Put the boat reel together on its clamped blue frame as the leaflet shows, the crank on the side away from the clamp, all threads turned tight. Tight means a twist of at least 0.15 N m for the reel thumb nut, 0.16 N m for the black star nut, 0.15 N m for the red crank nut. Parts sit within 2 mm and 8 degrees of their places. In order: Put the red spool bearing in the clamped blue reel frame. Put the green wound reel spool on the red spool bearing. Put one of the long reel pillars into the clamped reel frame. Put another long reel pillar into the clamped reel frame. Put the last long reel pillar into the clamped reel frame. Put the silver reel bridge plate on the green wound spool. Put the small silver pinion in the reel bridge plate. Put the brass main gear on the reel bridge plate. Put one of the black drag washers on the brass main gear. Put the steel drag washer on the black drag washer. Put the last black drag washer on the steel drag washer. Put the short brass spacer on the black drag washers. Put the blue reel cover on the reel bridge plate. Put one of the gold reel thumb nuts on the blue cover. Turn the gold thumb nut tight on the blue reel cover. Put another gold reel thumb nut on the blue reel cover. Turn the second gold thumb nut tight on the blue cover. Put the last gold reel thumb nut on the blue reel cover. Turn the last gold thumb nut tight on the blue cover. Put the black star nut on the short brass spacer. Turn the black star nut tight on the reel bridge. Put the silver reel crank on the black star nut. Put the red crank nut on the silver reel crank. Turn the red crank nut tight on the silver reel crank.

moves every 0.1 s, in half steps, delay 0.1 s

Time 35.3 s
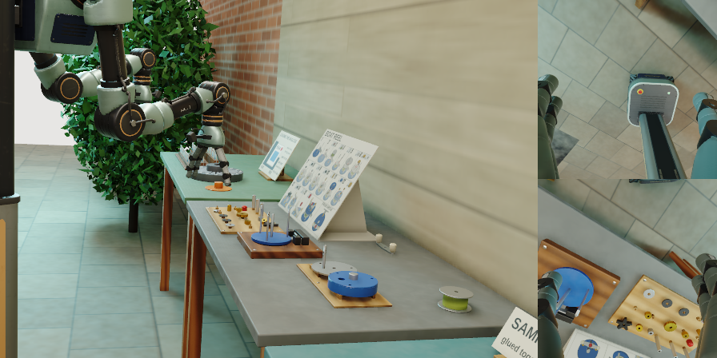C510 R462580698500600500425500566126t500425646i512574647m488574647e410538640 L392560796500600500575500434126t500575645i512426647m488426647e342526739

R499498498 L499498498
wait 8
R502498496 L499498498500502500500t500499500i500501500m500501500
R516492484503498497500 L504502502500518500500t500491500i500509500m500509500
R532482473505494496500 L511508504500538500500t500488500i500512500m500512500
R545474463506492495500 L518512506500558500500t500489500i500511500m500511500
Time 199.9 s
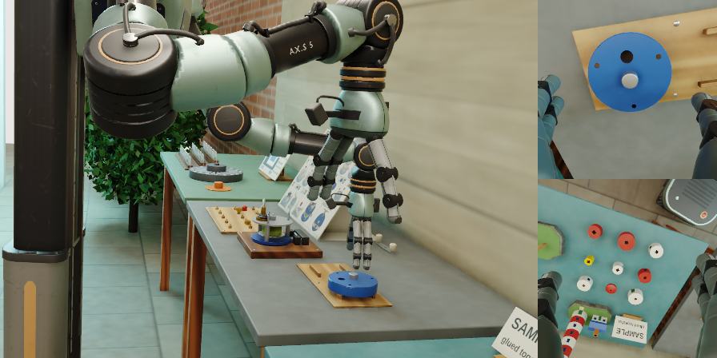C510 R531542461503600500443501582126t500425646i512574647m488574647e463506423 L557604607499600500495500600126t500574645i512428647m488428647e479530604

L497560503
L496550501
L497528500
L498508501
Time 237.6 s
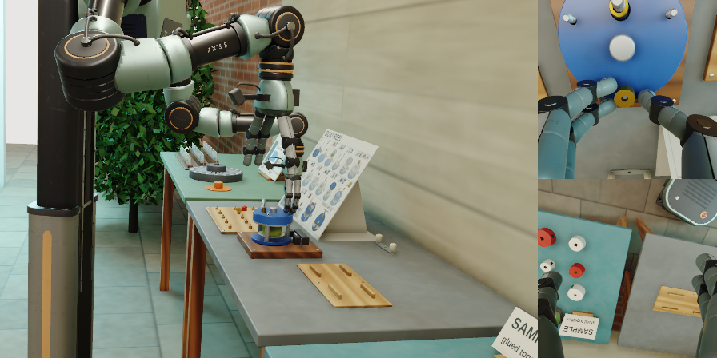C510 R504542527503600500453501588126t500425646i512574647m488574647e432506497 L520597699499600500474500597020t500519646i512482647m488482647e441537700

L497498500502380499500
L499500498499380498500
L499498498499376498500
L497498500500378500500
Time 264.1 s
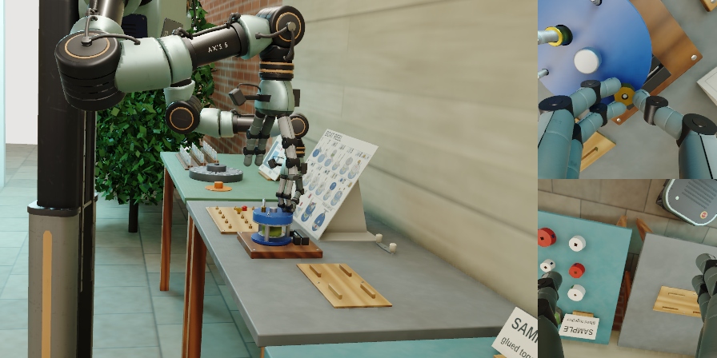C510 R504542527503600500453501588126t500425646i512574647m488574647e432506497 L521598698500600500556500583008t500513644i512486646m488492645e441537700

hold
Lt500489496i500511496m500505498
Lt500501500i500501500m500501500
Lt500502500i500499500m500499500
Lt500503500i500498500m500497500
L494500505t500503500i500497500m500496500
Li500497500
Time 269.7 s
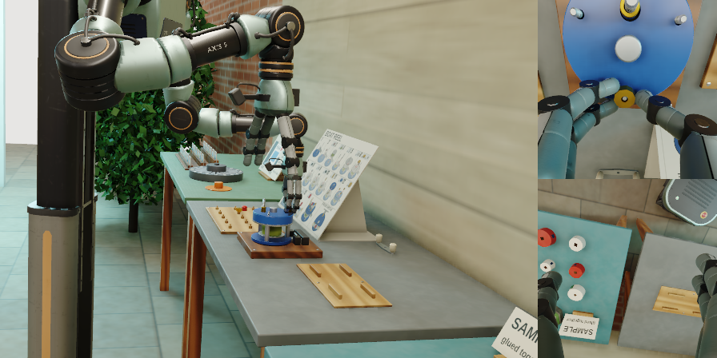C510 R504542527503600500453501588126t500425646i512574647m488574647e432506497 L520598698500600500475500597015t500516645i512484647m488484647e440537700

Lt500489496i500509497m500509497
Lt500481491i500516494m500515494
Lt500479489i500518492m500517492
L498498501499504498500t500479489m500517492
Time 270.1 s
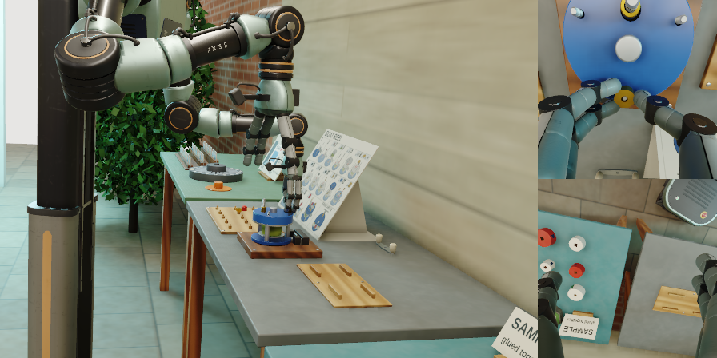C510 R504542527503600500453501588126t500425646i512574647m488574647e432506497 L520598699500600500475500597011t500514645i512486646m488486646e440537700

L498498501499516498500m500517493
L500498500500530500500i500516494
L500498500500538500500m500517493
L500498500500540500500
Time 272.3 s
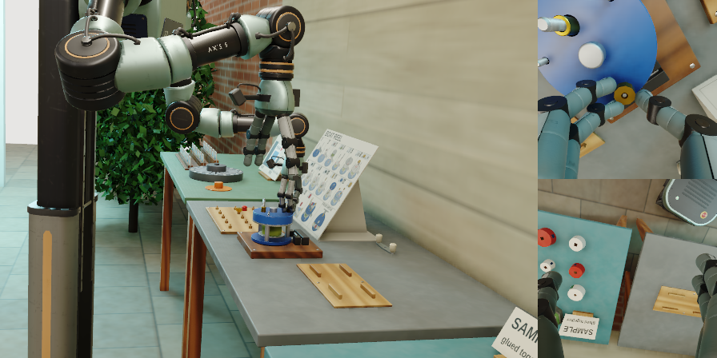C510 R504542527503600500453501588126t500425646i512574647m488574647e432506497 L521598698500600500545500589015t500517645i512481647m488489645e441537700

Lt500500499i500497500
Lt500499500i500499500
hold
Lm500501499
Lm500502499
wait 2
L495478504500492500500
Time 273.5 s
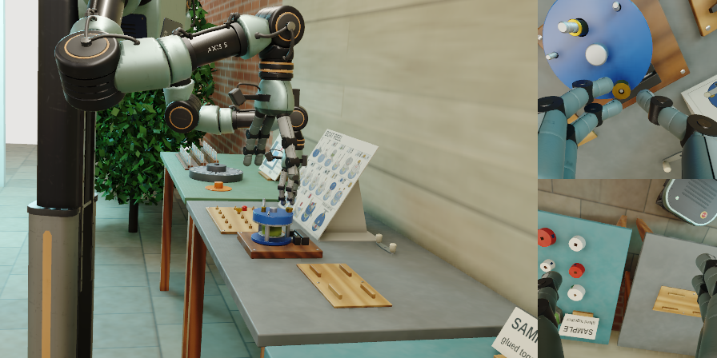C510 R504542527503600500453501588126t500425646i512574647m488574647e432506497 L520592700500600500531500595017t500518645i512478647m488488644e440536703

L492496528499428498500t500503501i500501500m500493502
L492496528499428498500m500495502
L489498527500426500500m500497501
L490496526500428500500
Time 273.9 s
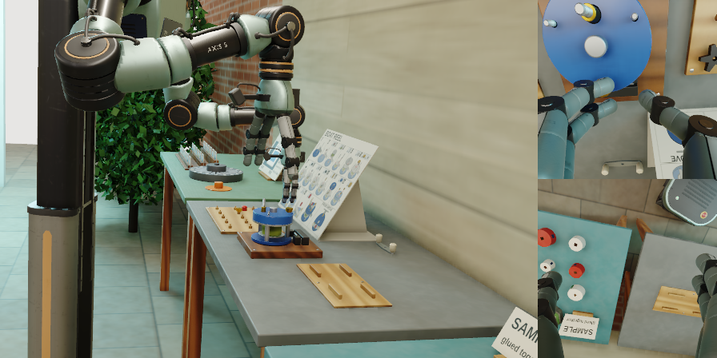C510 R504542527503600500453501588126t500425646i512574647m488574647e432506497 L518592706500600500481500598022t500520645i512479647m488482646e438534709

L490498529500428500500
L490500529500428500500m500499500
L490504529500428500500
L489508527500428500500
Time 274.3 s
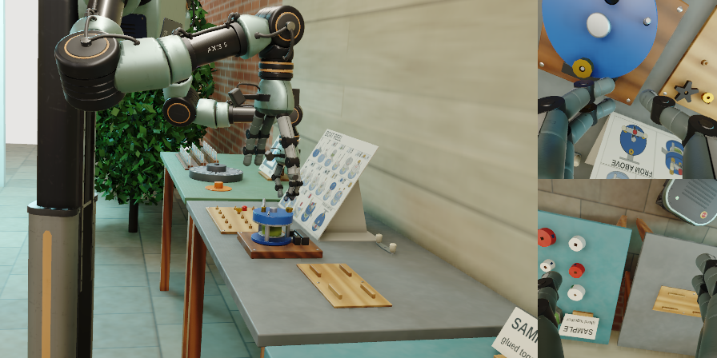C510 R504542527503600500453501588126t500425646i512574647m488574647e432506497 L516591711500600500435500576023t500521646i512480647m488481647e437532714

L490510526499428498500
L490510526499428498500
L489510527500428500500
L489510527500428500500
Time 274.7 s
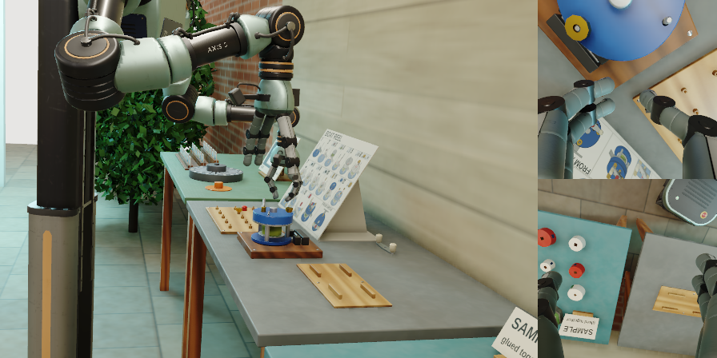C510 R504542527503600500453501588126t500425646i512574647m488574647e432506497 L515594717500600500406500534024t500521646i512480647m488480647e435530719

L490510526500428500500
L490512529500428500500
L490512529500428500500
L490510526500428500500
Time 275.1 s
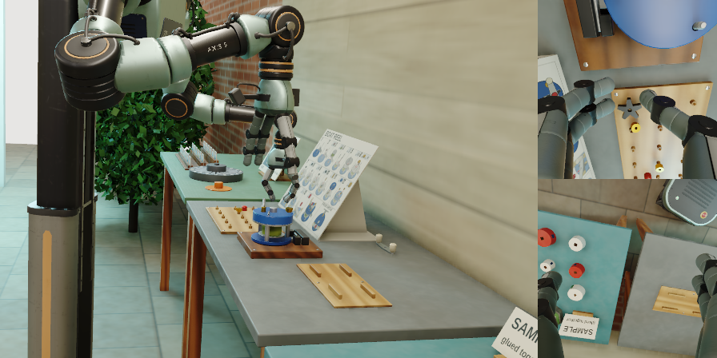C510 R504542527503600500453501588126t500425646i512574647m488574647e432506497 L513596723500600500402500482024t500521646i512480647m488480647e434528723

L489510527500428500500
L490510526502428499500
L490512526502430499500
L489512527500428500500
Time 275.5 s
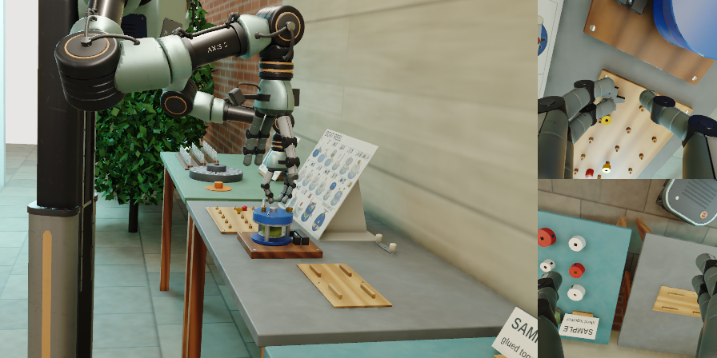C510 R504542527503600500453501588126t500425646i512574647m488574647e432506497 L511599728500600500424500435024t500521646i512480647m488480647e433526726

L489512527500428500500t500501500
L490510526500428500500
L490510526500428500500
L489510527500428500500
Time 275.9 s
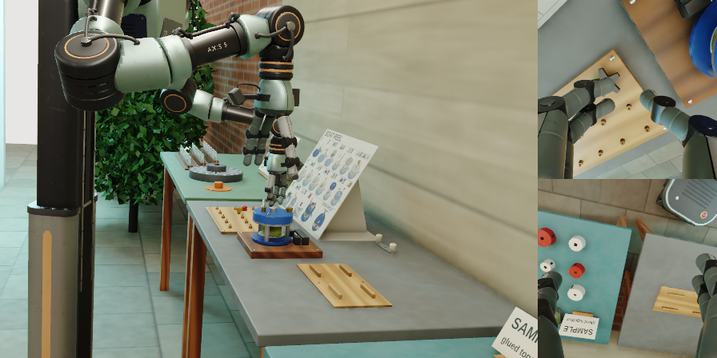C510 R504542527503600500453501588126t500425646i512574647m488574647e432506497 L510602734499600500465500406024t500521646i512480647m488480647e433524728

L490512526502430499500
L492512528502428499500
L490510526500428500500
L489510527500426500500
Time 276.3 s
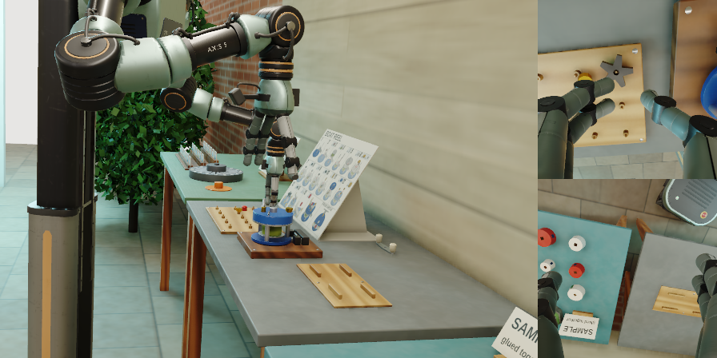C510 R504542527503600500453501588126t500425646i512574647m488574647e432506497 L508604739500600500516500401025t500522646i512480647m488480647e432523730

L489510527502428499500
L489512527502428499500
L490512526500428500500
L490512526500428500500
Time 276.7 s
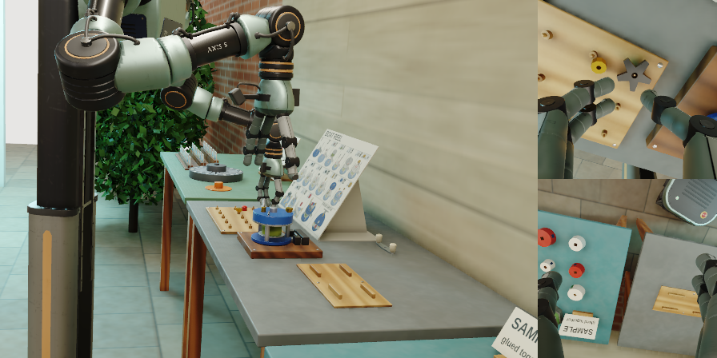C510 R504542527503600500453501588126t500425646i512574647m488574647e432506497 L506607745500600500563500422025t500522646i512480647m488480647e432522732

L492510528500428500500
L490510526500428500500
L490510526502430499500
L491510523502436499500
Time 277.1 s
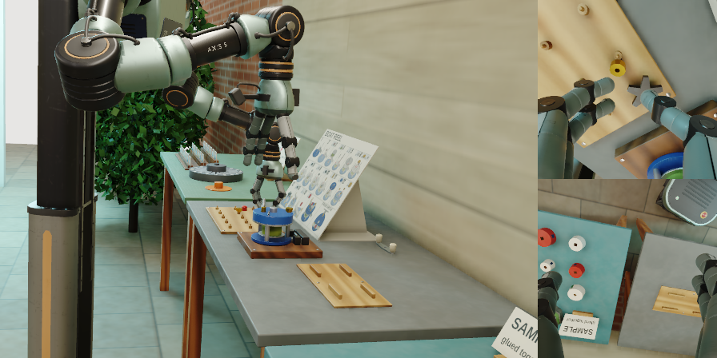C510 R504542527503600500453501588126t500425646i512574647m488574647e432506497 L504609750499600500593500464025t500522646i512480647m488480647e433521733

L492508519500448500500
L496502511500472500500
hold
L497498500
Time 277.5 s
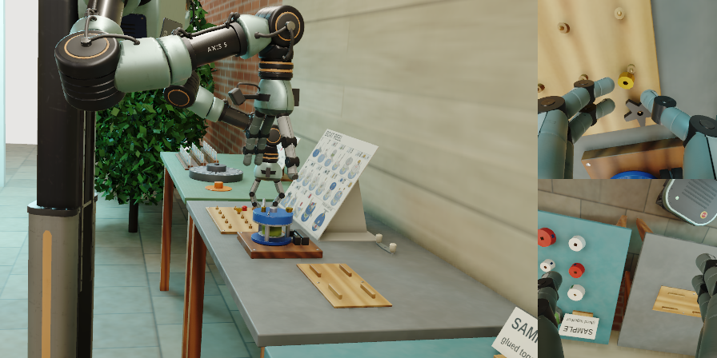C510 R504542527503600500453501588126t500425646i512574647m488574647e432506497 L503611754500600500600500499025t500522646i512480647m488480647e434520734

hold
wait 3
L497498497
hold
hold
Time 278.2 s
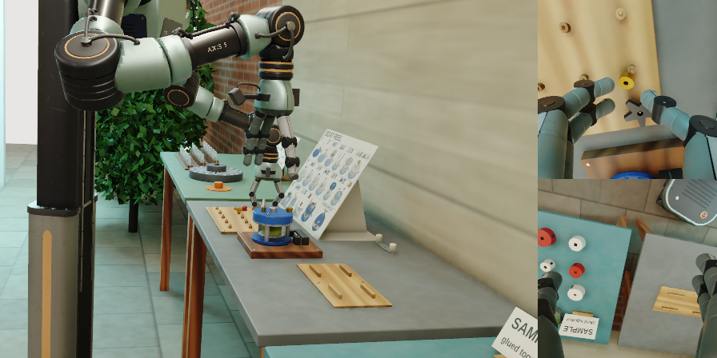C510 R504542527503600500453501588126t500425646i512574647m488574647e432506497 L503611754500600500600500499025t500522646i512480647m488480647e434520734

hold
L498522501
L498544501
L499550498
L500540500
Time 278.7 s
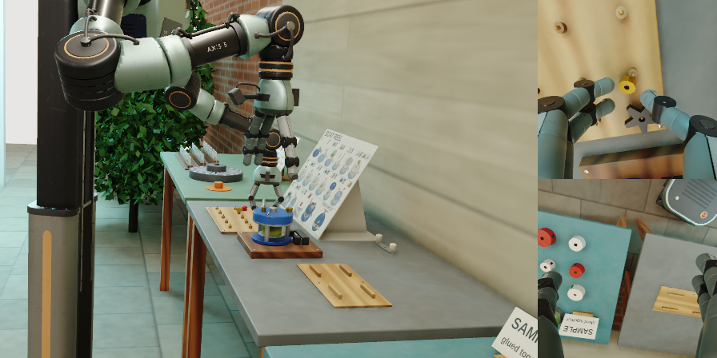C510 R503542527503600500453501588126t500425646i512574647m488574647e432506497 L503616754500600500600500499025t500522646i512480647m488480647e436522731

L500524500
hold
hold
hold
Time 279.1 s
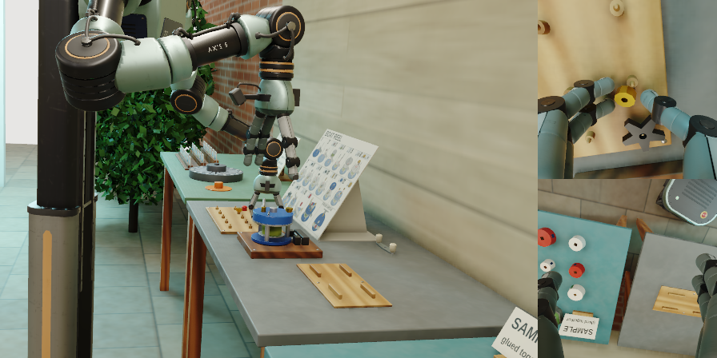C510 R504542527503600500453501588126t500425646i512574647m488574647e432506497 L504622754500600500600500499025t500522646i512480647m488480647e439524728

L497498500t500495500i500506500m500505500
hold
Lt500495500m500505500
Lt500495500i500506500m500505500
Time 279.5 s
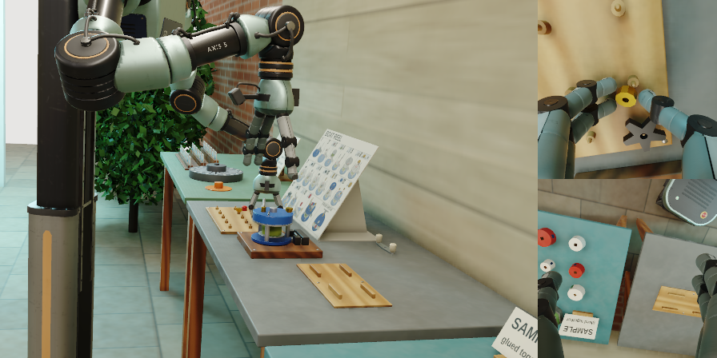C510 R504542527503600500453501588126t500425646i512574647m488574647e432506497 L503622754500600500600500499018t500519646i512483647m488483647e439524728

Lt500499500i500506500m500505500
Lt500499500i500501500m500501500
Lt500495498i500503498m500503498
Lt500491497i500504498m500504498
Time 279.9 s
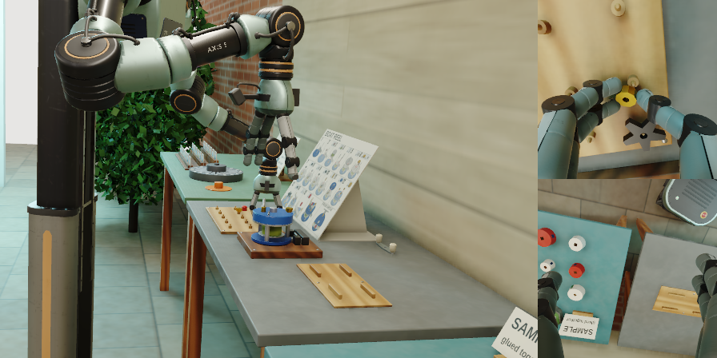C510 R504542527503600500453501588126t500425646i512574647m488574647e432506497 L503622754500600500600500499014t500518646i512487648m488486647e439524728

hold
Li500505498m500505498
hold
hold
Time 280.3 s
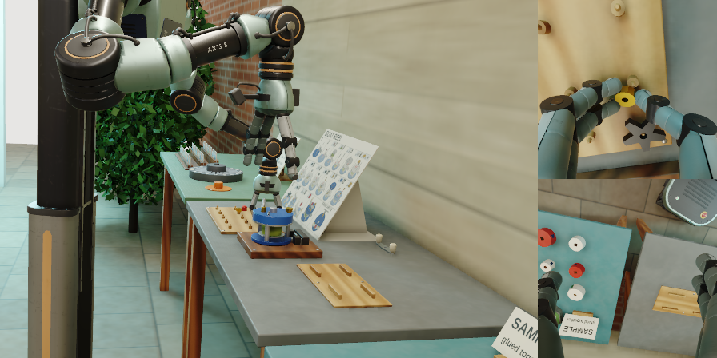C510 R504542527503600500453501588126t500425646i512574647m488574647e432506497 L503622754500600500600500499012t500515646i512486647m488486647e439524728

L493498495496500501500
L490496490493500504500t500495498i500504499m500504499
L489496493493500504500t500498500i500501500m500501500
Lt500501500i500499500m500499500
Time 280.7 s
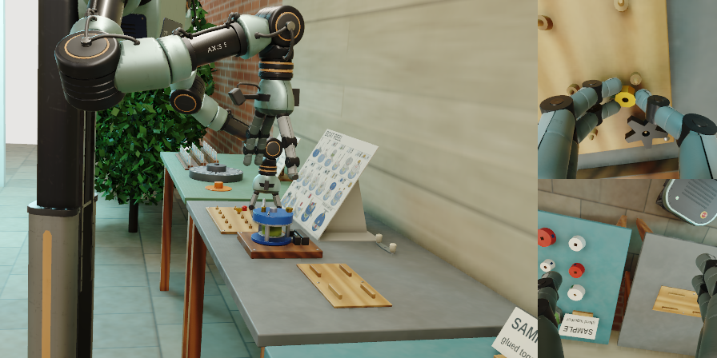C510 R504542527503600500453501588126t500425646i512574647m488574647e432506497 L502622753499600498600501499012t500516646i512487647m488486646e439524728

Lt500502500i500498500m500498500
L499498498t500503500i500497500m500497500
Lt500504500i500496500m500496500
hold
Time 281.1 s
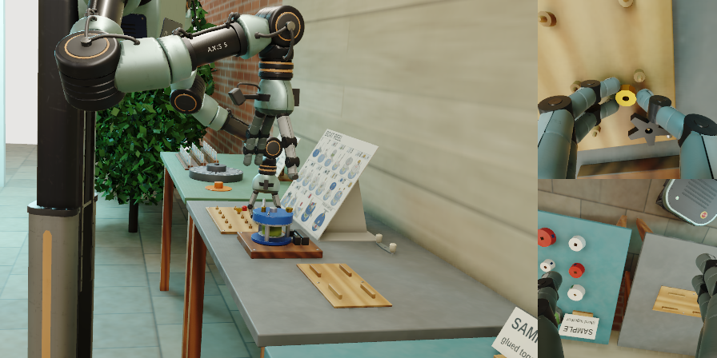C510 R504542527503600500453501588126t500425646i512574647m488574647e432506497 L502622753498600496600502499016t500518646i512485647m488484647e439524728

Li500497500
hold
Lt500500499
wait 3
L498502501506500498500
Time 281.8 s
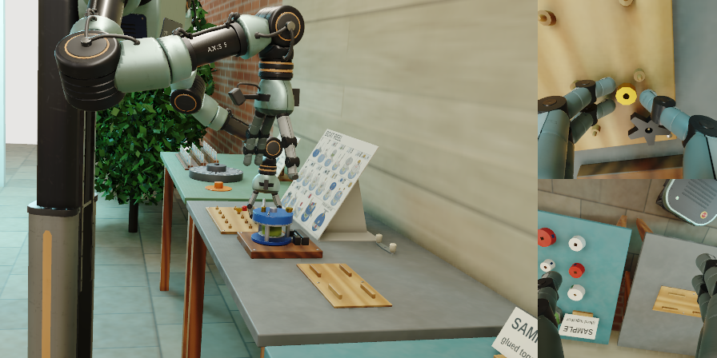C510 R504542527503600500453501588126t500425646i512574647m488574647e432506497 L502622753498600496600502499023t500521645i512481647m488481647e439524728

L498504501509500495500
hold
hold
hold
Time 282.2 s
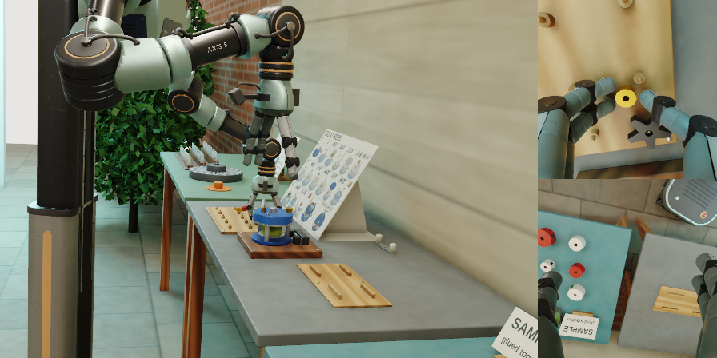C510 R504542527503600500453501588126t500425646i512574647m488574647e432506497 L502622753500600500600500499023t500521645i512481647m488481647e438524728

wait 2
Lt500496500i500505500m500504500
Li500506500m500505500
Lt500496500m500505500
Lt500496500i500506500m500505500
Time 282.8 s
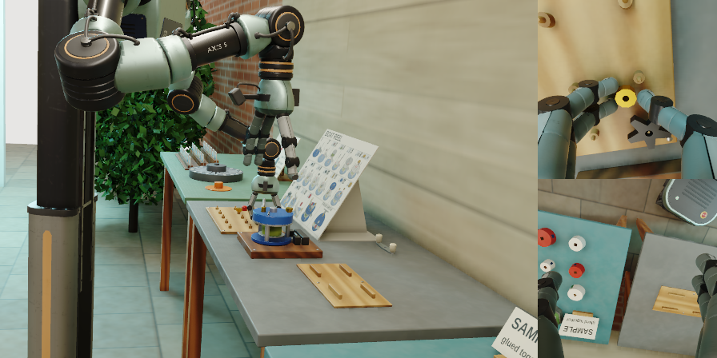C510 R504542527503600500453501588126t500425646i512574647m488574647e432506498 L502622753500600500600500499017t500518645i512484647m488484647e438524728

Lt500496500i500506500m500505500
Lt500501500i500506500m500506500
Lt500497499i500503499m500502499
Lt500493497i500504497m500504497
Lt500491497m500503498
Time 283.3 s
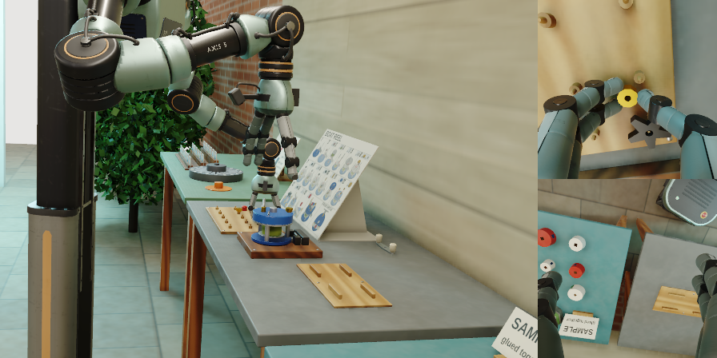C510 R504542527503600500453501588126t500425646i512574647m488574647e432506498 L502622753500600500600500499013t500518646i512488647m488488647e438524728

Lt500491497i500505498m500504498
Lm500505499
Lt500493498
Li500506498m500506498
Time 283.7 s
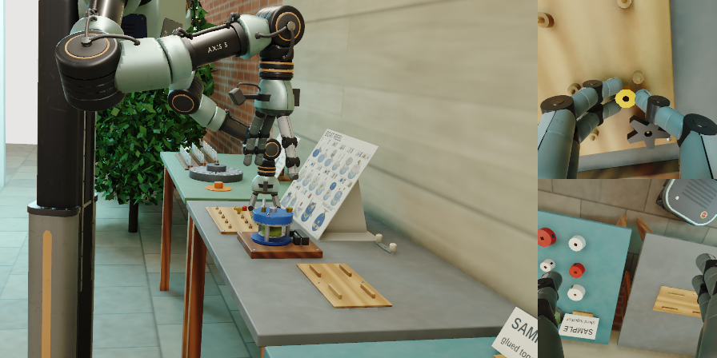C510 R504542527503600500453501588126t500425646i512574647m488574647e432506498 L502622753500600500600500499011t500515645i512487647m488487647e438524728

L497496500
L497482500
L497464497500504500500
L498452478500522500500
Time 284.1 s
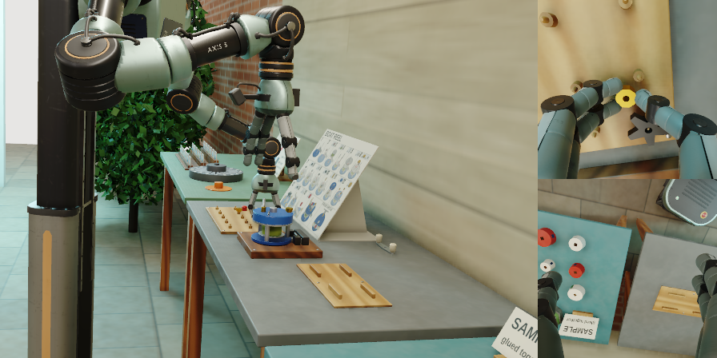C510 R504542527503600500453501588126t500425646i512574647m488574647e432506497 L502620753500600500600500499011t500516646i512487647m488487647e437524729

L497450458500546500500
L495452444500562500500
L496456439500570500500
L498458434500572500500
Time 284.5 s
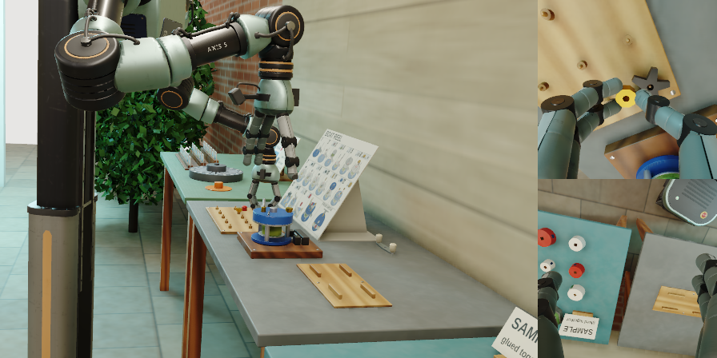C510 R504542527503600500453501588126t500425646i512574647m488574647e432506497 L502610744500600500594500466011t500516646i512487647m488487647e430522732

L498460434498572501500
L496460436498572501500
L495460434497574500500
L495460434499572498500
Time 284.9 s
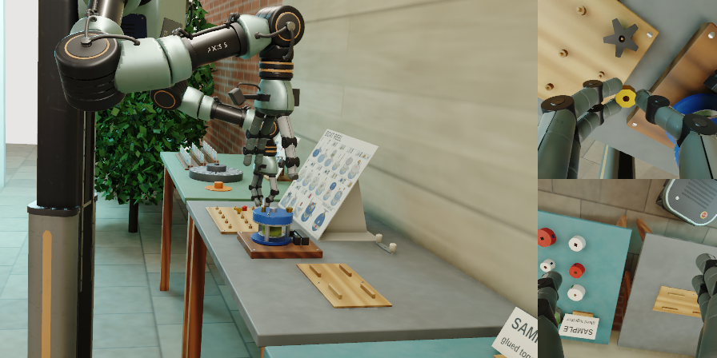C510 R504542527503600500453501588126t500425646i512574647m488574647e432506498 L501602731500600500564500423011t500516646i512487647m488487647e425522731

L496460436500572500500
L495460437500572500500
L496460436498572501500
L496460436498572501500
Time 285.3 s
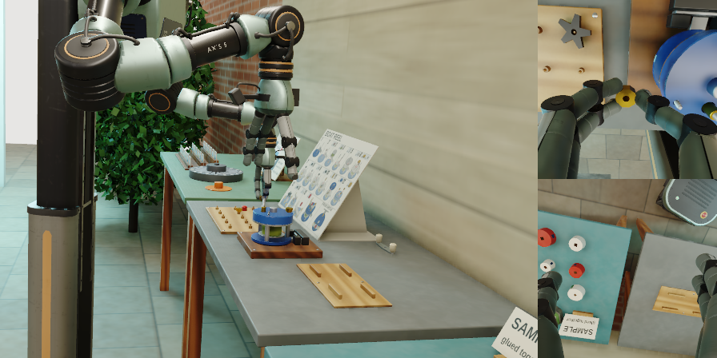C510 R504542527503600500453501588126t500425646i512574647m488574647e432506498 L501594717500600500518500402011t500516646i512487647m488487647e422525727

L497460440500570500500
L496466449500560500500
L497474461500544500500
L498486478498524501500
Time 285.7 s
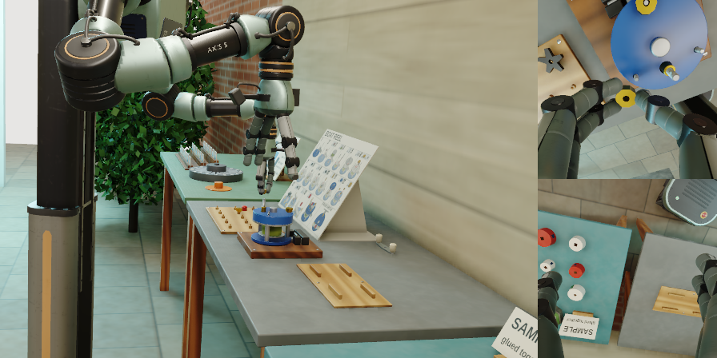C510 R504542527503600500453501588126t500425646i512574647m488574647e432506498 L500587705500600500472500404011t500516646i512487647m488487647e422530719

hold
hold
hold
hold
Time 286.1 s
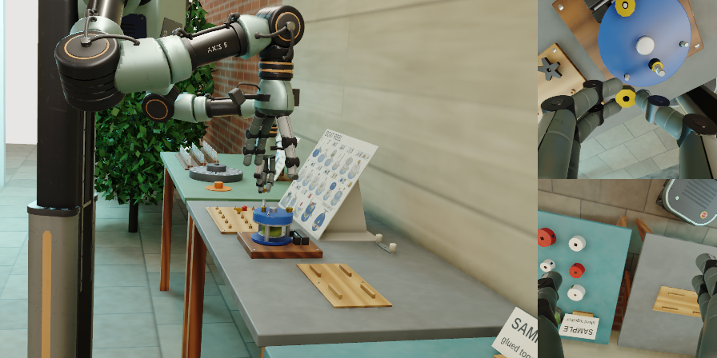C510 R504542527503600500453501588126t500425646i512574647m488574647e432506498 L500586704500600500466500406011t500516646i512487647m488487647e422531717

hold
L499516498
L499532498
L499538498
L500534500500500503500
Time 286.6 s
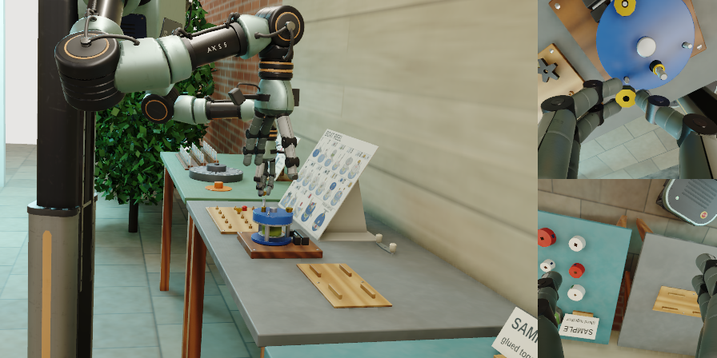C510 R504542527503600500453501588126t500425646i512574647m488574647e432506498 L500589703500600500466499406011t500516646i512487647m488487647e422532715

L499526498
L497518500500500500500
L496512501
L497512500
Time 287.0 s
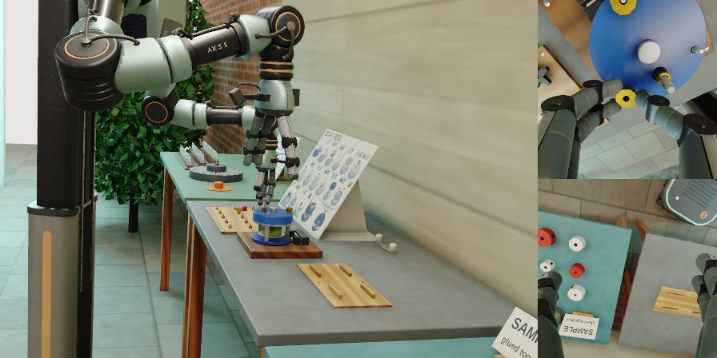C510 R504542527503600500453501588126t500425646i512574647m488574647e432506498 L501595703498600500466499406011t500516646i512487647m488487647e422533712

L498508501
L498502501
hold
hold
hold
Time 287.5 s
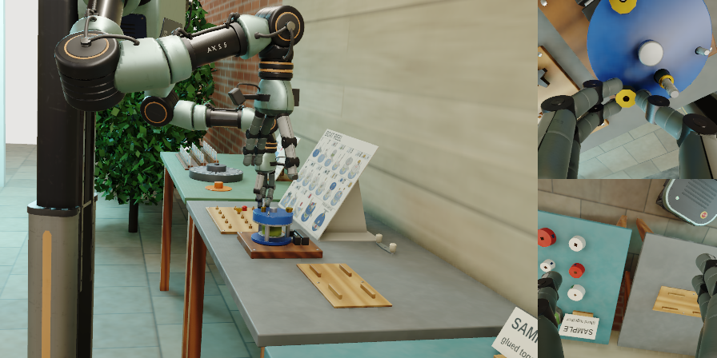C510 R504542527503600500453501588126t500425646i512574647m488574647e432506498 L501597703499600500466499406011t500516646i512487647m488487647e422534711

hold
L497500503
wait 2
L497500503500540500500t500491496i500506498m500506498
L497500503500582500500t500490496i500507498
L497500503500600500500
L497500503500602500500
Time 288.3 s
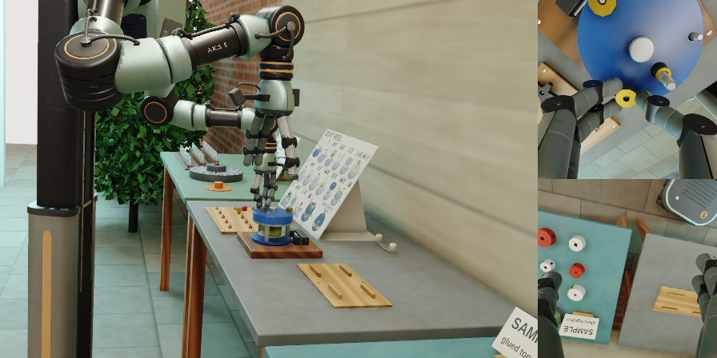C510 R504542527503600500453501588126t500425646i512574647m488574647e432506497 L500597703499600500441499419011t500515645i512487647m488488647e422534711

L498500504500604500500
L498500504500602500500
L498500504500602500500
L498500504500604500500
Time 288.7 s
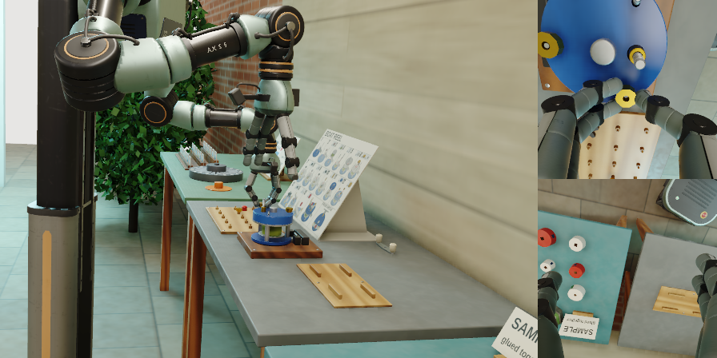C510 R504542527503600500453501588126t500425646i512574647m488574647e432506498 L500597703499600501402499478011t500515645i512487647m488488647e422534711

L500500503500602500500
L500500503500596500500t500493497i500506498m500505498
L497500503t500498499i500502499m500502499
L497500503497504500500t500501500i500499500m500499500
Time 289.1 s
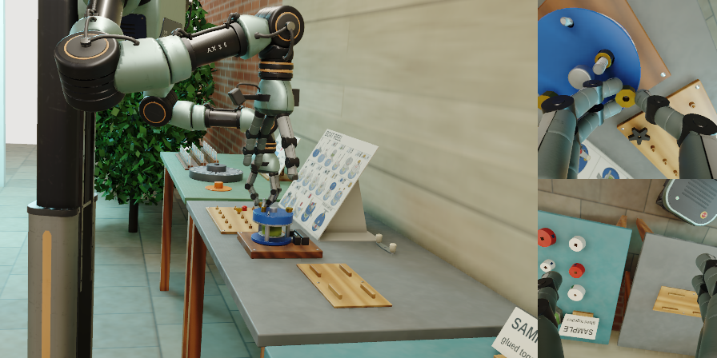C510 R504542527503600500453501588126t500425646i512574647m488574647e432506498 L500597704500600501413499549011t500515645i512487647m488487647e421534711

L497500503497446500500t500502500i500498500m500498500
L497500503497406500500t500504500i500497500m500497500
L497498500500386500500i500497500
L499498498500380500500m500498500
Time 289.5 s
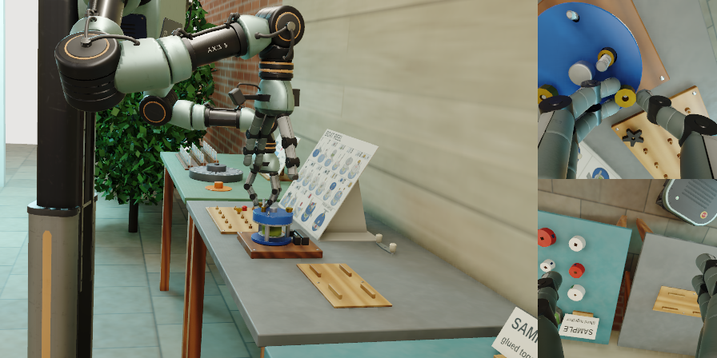C510 R504542527503600500453501588126t500425646i512574647m488574647e432506498 L500597704500600500403500524016t500517645i512485647m488485647e421533712

L499498498500382500500t500499500i500499500
L499498498500384500500t500499500i500498500m500498500
L499498498500382500500
L502498499502384499500i500503499m500501500
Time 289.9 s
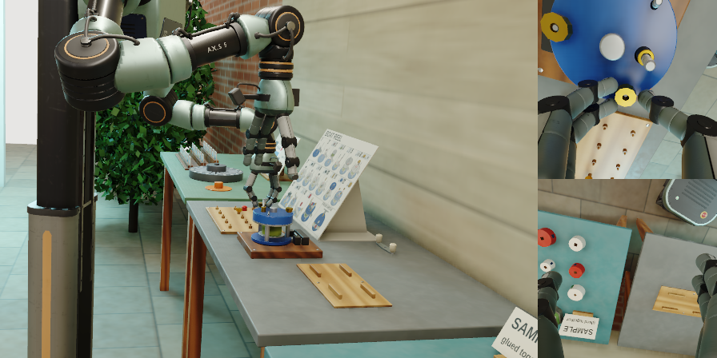C510 R504542527503600500453501588126t500425646i512574647m488574647e432506498 L500597704499600500418499443019t500519645i512482647m488483647e421533711

L500500500502414499500t500495500i500507499m500506500
L498500501500468500500
L497498500500530500500t500495500i500505500m500506500
L497498503500582500500t500501500i500500499m500506500
